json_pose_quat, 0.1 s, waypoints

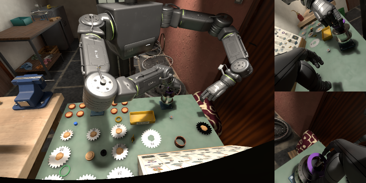R 308 75 930, -20 5 -98, 26 97 0, 31, tips 13 10 92, 13 69 92, 5 38 54, -8 35 48, -18 35 44. L 469 185 931, -13 3 -99, 17 99 0, 43, tips 13 -12 105, 20 -67 106, 5 -67 106, -8 -34 56, -18 -33 50. Base. Camera 637 -395 1404, -60 44 -66, 59 80 0
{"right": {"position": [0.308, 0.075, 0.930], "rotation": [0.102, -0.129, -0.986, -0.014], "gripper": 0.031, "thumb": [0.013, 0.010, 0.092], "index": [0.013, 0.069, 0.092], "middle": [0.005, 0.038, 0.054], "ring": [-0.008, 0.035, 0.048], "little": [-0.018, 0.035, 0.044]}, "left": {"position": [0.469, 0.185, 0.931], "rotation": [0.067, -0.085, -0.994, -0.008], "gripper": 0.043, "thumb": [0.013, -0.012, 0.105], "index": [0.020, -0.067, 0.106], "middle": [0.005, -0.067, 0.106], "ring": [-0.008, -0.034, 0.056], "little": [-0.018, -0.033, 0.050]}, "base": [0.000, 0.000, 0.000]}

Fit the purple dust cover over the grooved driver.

{"right": {"position": [0.308, 0.074, 0.927], "gripper": 0.015, "thumb": [0.012, 0.014, 0.091], "index": [0.013, 0.064, 0.091], "middle": [0.006, 0.038, 0.054], "little": [-0.018, 0.033, 0.044]}, "left": {"rotation": [0.065, -0.083, -0.994, -0.005], "ring": [-0.008, -0.033, 0.056], "little": [-0.017, -0.033, 0.049]}}
